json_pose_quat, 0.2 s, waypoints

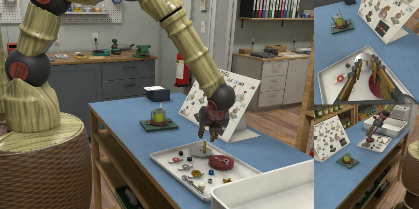R 600 -193 104, 38 58 -72, 83 -55 0, 28. Camera -143 -969 553, 53 79 -30, 84 -55 2
{"arm": {"position": [0.600, -0.193, 0.104], "rotation": [0.176, -0.817, -0.440, -0.329], "gripper": 0.028}}

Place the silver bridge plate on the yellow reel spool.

{"arm": {"position": [0.602, -0.193, 0.096], "rotation": [0.181, -0.807, -0.450, -0.336]}}
